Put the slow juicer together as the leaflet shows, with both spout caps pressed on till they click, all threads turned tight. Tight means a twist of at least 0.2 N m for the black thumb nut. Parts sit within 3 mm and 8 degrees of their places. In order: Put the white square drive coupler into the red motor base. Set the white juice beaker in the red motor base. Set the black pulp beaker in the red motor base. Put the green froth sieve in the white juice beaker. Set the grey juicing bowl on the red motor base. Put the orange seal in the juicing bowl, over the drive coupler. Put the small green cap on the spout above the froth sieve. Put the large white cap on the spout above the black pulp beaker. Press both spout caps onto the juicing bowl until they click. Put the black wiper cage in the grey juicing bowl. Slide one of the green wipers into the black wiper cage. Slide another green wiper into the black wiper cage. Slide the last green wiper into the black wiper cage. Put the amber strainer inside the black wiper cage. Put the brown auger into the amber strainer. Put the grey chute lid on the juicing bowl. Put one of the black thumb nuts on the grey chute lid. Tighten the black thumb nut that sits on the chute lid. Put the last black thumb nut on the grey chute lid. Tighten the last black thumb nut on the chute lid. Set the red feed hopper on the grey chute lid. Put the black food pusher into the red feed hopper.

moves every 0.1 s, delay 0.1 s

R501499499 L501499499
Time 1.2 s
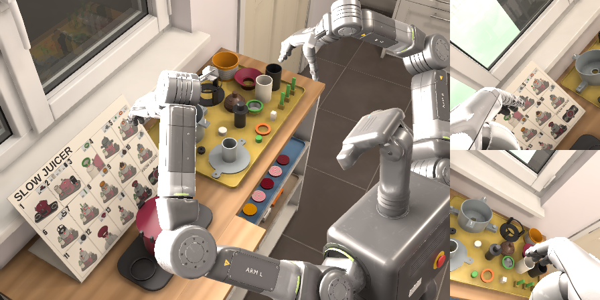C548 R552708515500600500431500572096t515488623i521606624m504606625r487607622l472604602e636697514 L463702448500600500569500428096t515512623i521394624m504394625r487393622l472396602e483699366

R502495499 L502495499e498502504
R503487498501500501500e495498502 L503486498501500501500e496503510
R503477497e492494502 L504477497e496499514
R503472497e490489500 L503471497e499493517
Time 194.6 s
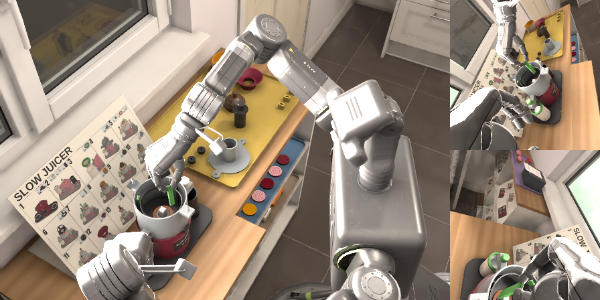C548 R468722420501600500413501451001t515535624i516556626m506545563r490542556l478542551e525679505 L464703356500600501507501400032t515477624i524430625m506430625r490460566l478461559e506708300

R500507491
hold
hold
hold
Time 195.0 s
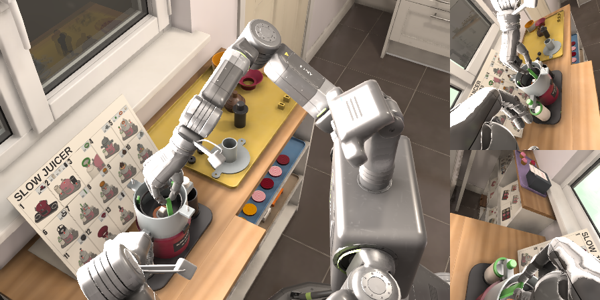C548 R468726416501600500414500450001t515535624i516556626m506545563r490542556l478542551e522680501 L464703356500600501507501400032t515477624i524430625m506430625r490460566l478461559e506708300

hold
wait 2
R502499502
R503499503
hold
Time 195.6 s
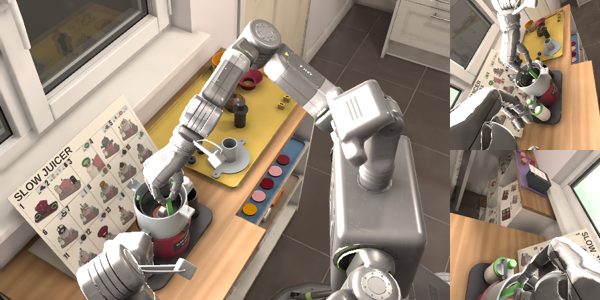C548 R468726416501600499414500450001t515535624i516556626m506545563r490542556l478542551e522680501 L464703356500600501507501400032t515477624i524430625m506430625r490460566l478461559e506708300

hold
hold
R501500501500502501500
R501500501499503502500
R502501500499504502500
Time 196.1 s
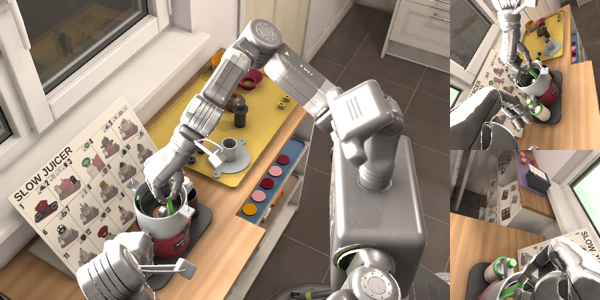C548 R468726417500600500413500451001t515535624i516556626m506545563r490542556l478542551e522680502 L464703356500600501507501400032t515477624i524430625m506430625r490460566l478461559e506708300

R502501501499504502500
R501502501e501496497
R501504501
R501506501
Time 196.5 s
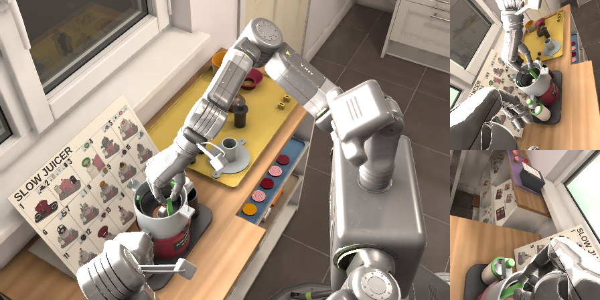C548 R468727417498600499411497455001t515535624i516556626m506545563r490542556l478542551e523679502 L464703356500600501507501400032t515477624i524430625m506430625r490460566l478461559e506708300

R501506501
hold
hold
hold
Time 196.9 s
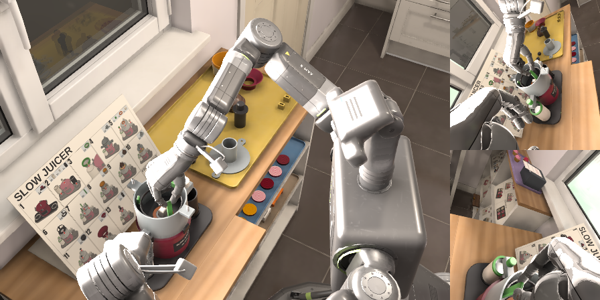C548 R468729417498600499411497455001t515535624i516556626m506545563r490542556l478542551e522680502 L464703356500600501507501400032t515477624i524430625m506430625r490460566l478461559e506708300

R502506500t502511497i502489496r500501500
R502514500t501509498i501491497
R501520501t501507498i501492498
R501519501t501507498i501494498l500500501
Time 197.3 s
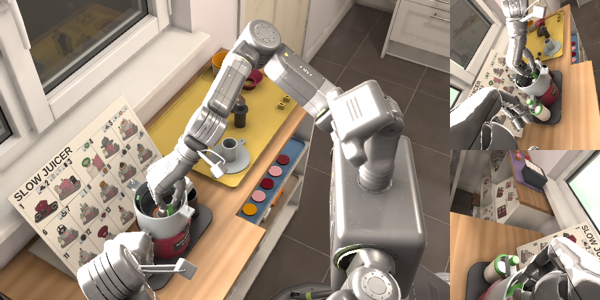C548 R468733416498600499411497455001t515534624i516556626m506545563r490543556l478542551e522681502 L464703356500600501507501400032t515477624i524430625m506430625r490460566l478461559e506708300

R501514501t501506498m500499501r500500501l501499501
R501509501i501494498m500499502l501499502
Rt501505498i501495498m500499502r500499502
Rt501505499m500500502
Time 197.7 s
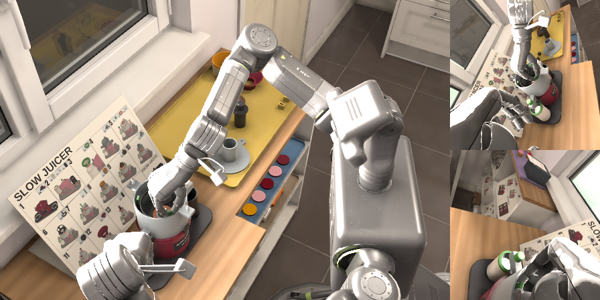C548 R468738416498600499411497455001t515534624i516557626m506544564r490543557l479541552e520684502 L464703356500600501507501400032t515477624i524430625m506430625r490460566l478461559e506708300

Rm500500502r500499502l500500501
Rt501504499
Rm500500501l500499501
R502499501500501500500t500502499i500498499
Rt500501500i500501500m500500499r500500499l500500499
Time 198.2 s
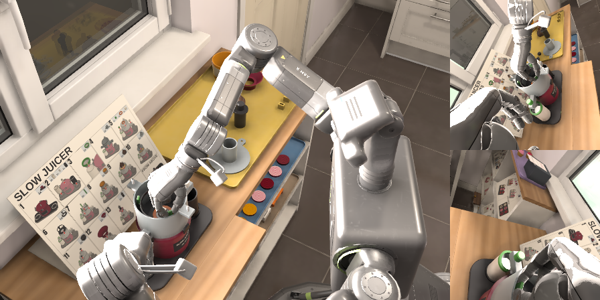C548 R468738416498600498411497455001t515534624i516557626m506544567r490542559l478540554e520684502 L464703356500600501507501400032t515477624i524430625m506430625r490460566l478461559e506708300

Rt500499500m500500499l500501499
Rt501498500i500501500
Rt501497500i500502500
R501499500t501497500
